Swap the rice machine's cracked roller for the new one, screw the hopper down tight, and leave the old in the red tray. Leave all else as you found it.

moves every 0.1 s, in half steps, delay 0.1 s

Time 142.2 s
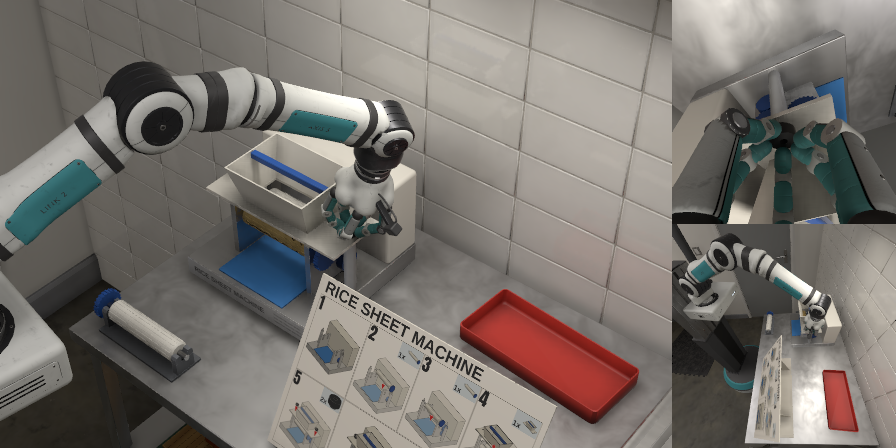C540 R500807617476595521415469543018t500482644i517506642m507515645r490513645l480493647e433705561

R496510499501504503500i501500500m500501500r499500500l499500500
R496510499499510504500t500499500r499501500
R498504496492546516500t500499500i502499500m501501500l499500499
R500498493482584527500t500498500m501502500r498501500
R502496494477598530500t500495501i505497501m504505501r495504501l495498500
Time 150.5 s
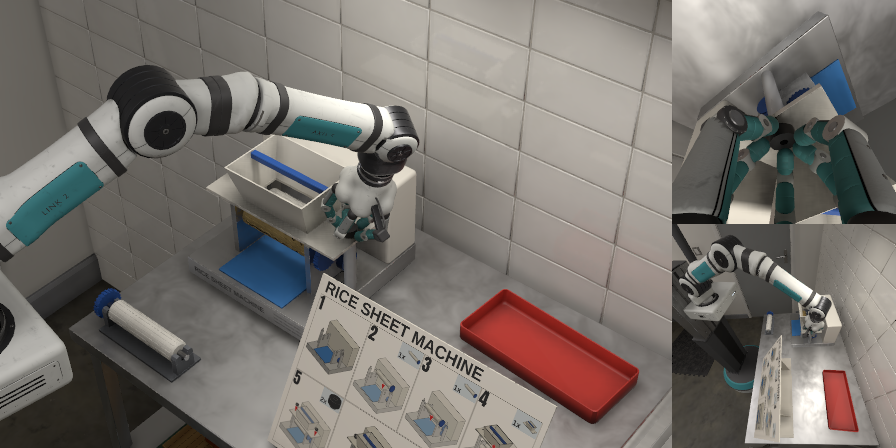C540 R500807617472593524437463569024t500477645i520504642m510516644r491516645l478492648e434706559

R501496496471598529500t500499500i501499500m502501500
R499496497469596528500m501500500r496501500
R499498497469596528500i501497501m502502500r498502500l498500499
R497498498471596526500t500499500i503493502m503503501r499503500
R498498496471596526500t500498501i503492503m503503502r500503501
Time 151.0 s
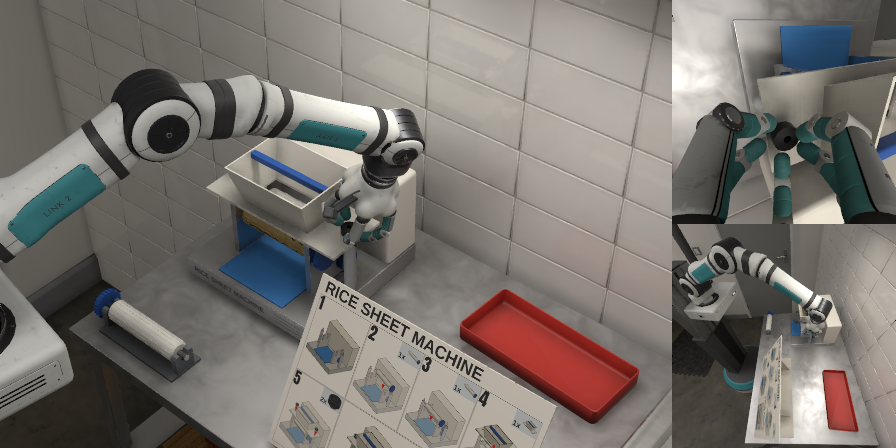C540 R500806617471592526528483594033t500474645i523502643m513519644r484519646l474491647e435707559

R499498497469596528500i503493503m503503502r500503501
R499500497469594528500
R498498499471594526500i501497501
R498498499471596526500
R498498499471596526500
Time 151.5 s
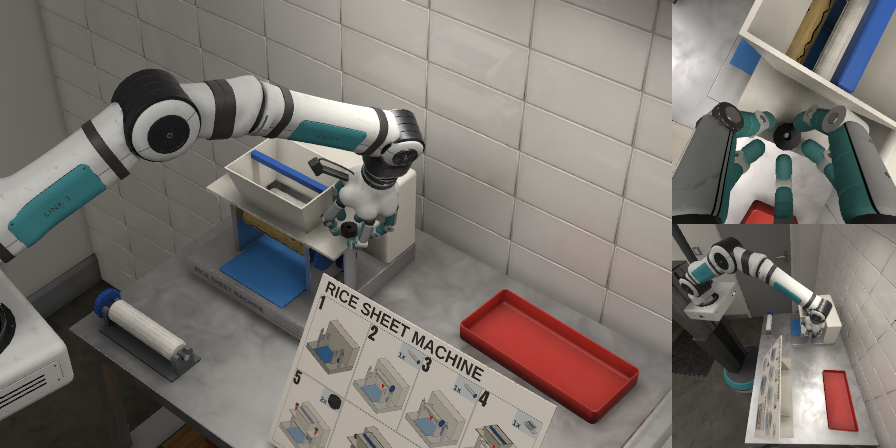C540 R500806617471592526592520534039t500472646i526493646m516522646r484522646l473491647e435707559

R499498497469596528500
R499498497469596528500
R498498499471594526500
R497498498471594526500
R497498498471596526500
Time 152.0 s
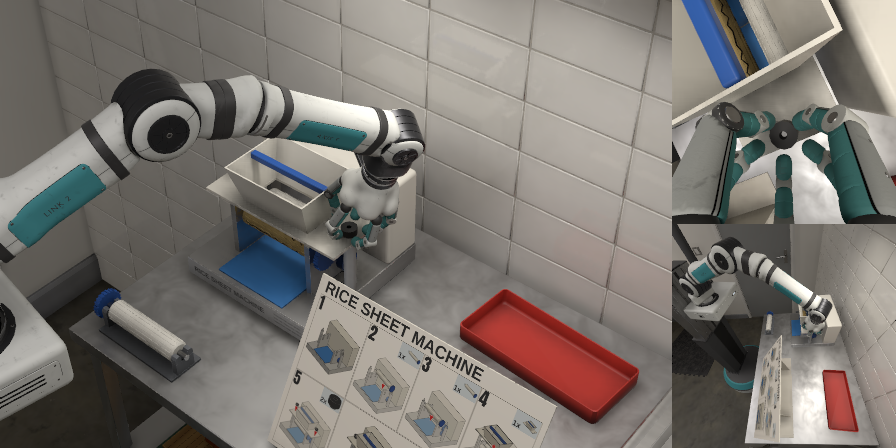C540 R500806617471592526566539436039t500472646i526492647m516522647r484522647l473491647e435707559

R499498497469596528500
R499498497469596528500
R498500499471594526500
R497500501470594523500
R494502501468592522500
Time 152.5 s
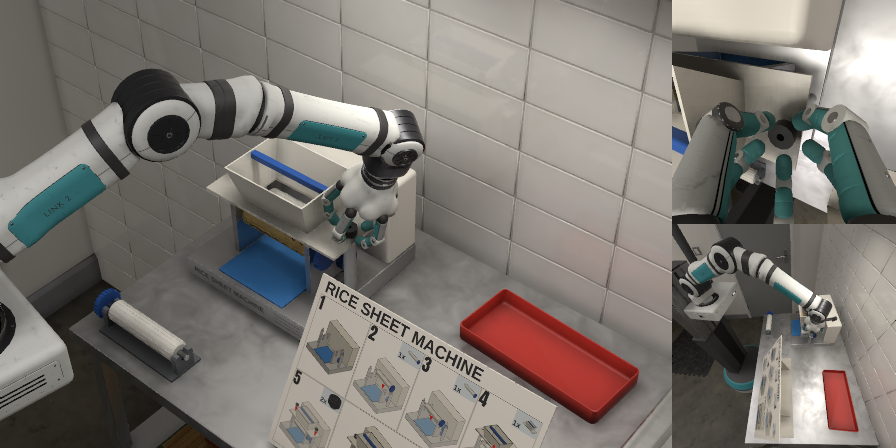C540 R500806617470592526487523404039t500472646i526492647m516522647r484522647l473491647e435707559

R493506503468590519500
R493508503468590515500
R493506503473576511500
R494502501487540506500
hold
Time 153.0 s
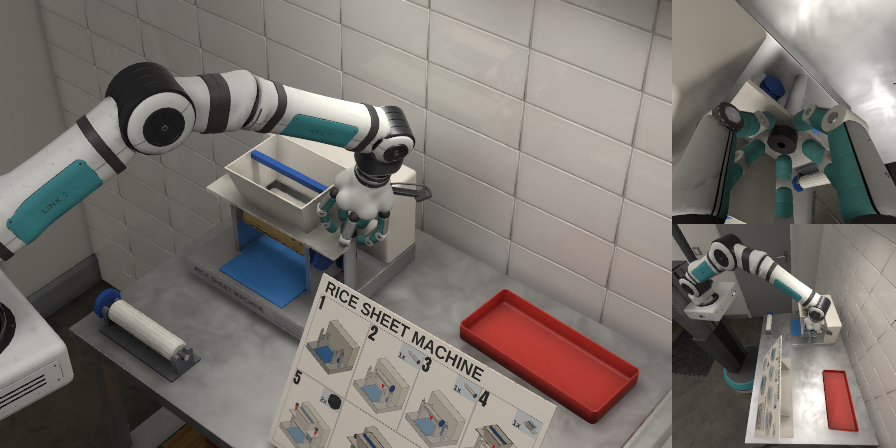C540 R499808618475594522418492444039t500472646i526492647m516522647r484522647l473491647e433705560

hold
Rt500501500i499500500m499499500r501499500l501501500
Rt500504500i496501500m497496500r503497500l504502500
Rt500505500i495501500r503496500
Rt500505500i495502500m497496500r503496500l505501500
Rt500505500i495502500m497496500r503496500l505501500
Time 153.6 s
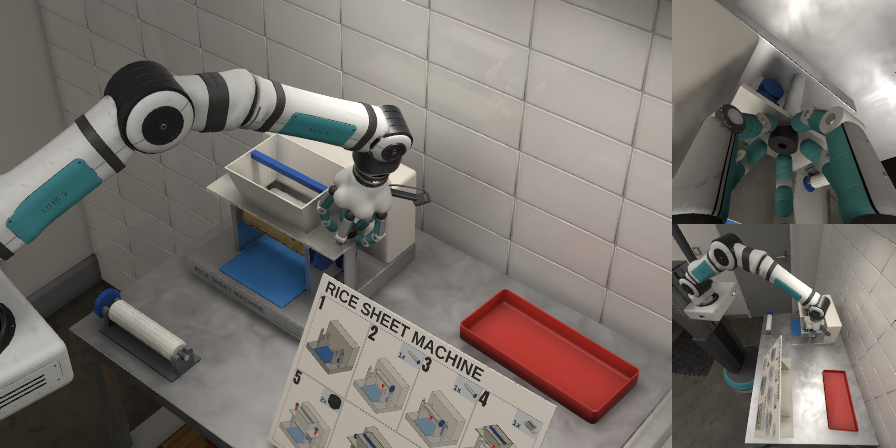C540 R499808618476595522415490448033t500476646i523492647m514520647r486520647l475492647e433705560

Rt500499500i494502500m497496500r503496500l505501500
Rt500499500i499500500m497496500r501498500l505502500
Rt500504498i495501497m498497498r502497498l503501498
Rt500508497i491503495m496494495r505493495l508503495
Rt500510496i486505493m493490493r507490493l512504493
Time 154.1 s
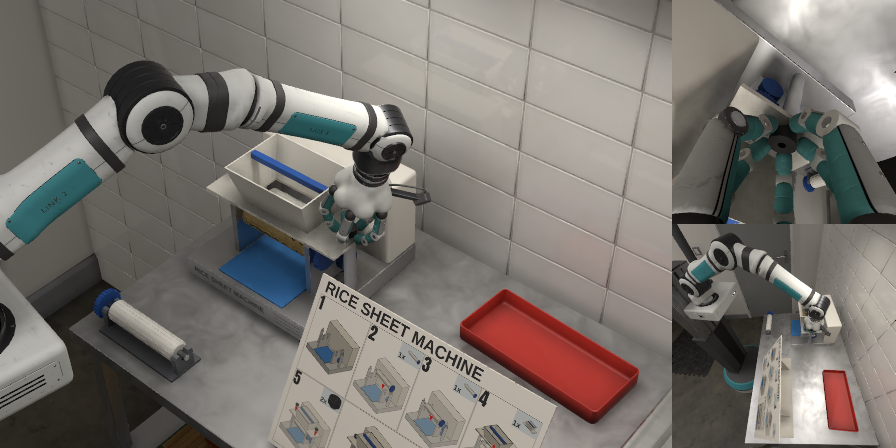C540 R499808618476595522415491448026t500478647i522493647m512516647r488517647l479493647e433705560

R497498498500498500500r507490494
R497498498509468494500
R497498498521430487500
R497498498525408481500i486502493m494491495l511505494
R497498501524402478500t500509496i484497494m495492496r508492495
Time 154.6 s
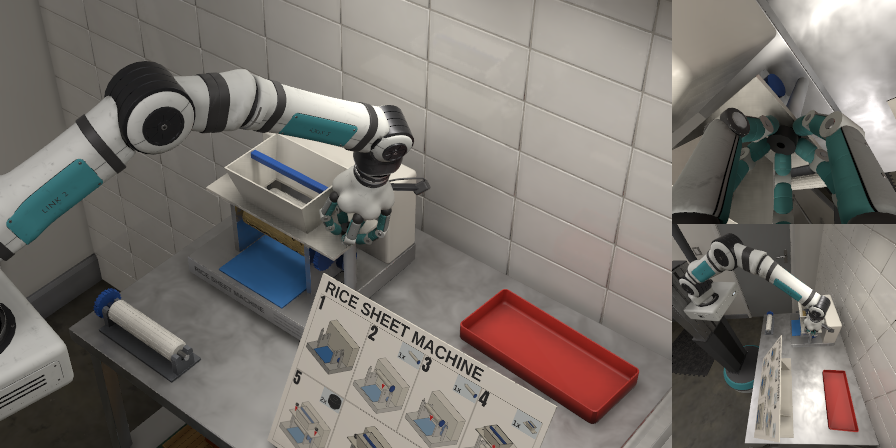C540 R499808617476595521445505416024t500477647i524500647m510515645r487515646l480491647e433705560

R496498502526400476500t500510495i483492494m496493496r508494496l510508494
R496498502527398477500
R495496504527398477500t500512494i483487494m496494497r508497497l510511494
R495496504529398478500m496496498r507499498l510512494
R495498504528400480500t500512494i489497496m495494497r505496497l509507495
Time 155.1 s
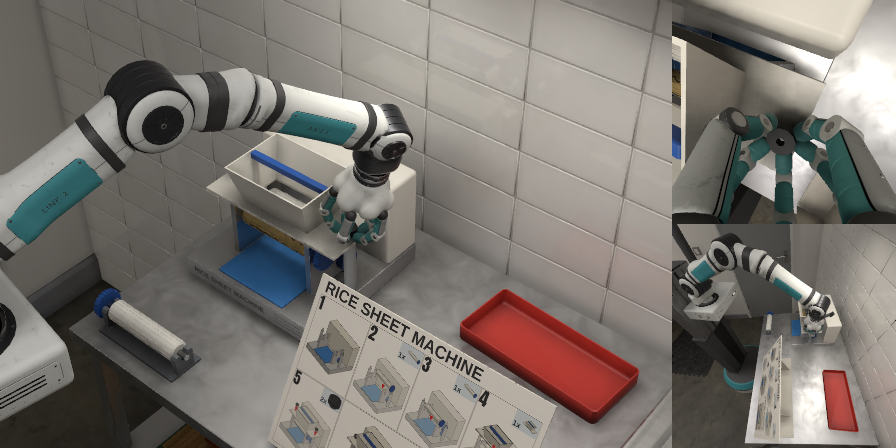C540 R500808617477595520529526408024t500476648i520501646m512514645r491514645l480493646e433704561

R493498503526400479500i488502494r502494497l509503495
R493498503526398479500i488504493m493494496r500493498l509500496
R493500503528398480500
R493500500528400480500
R493500500528400480500i488501494m493490494l507501497
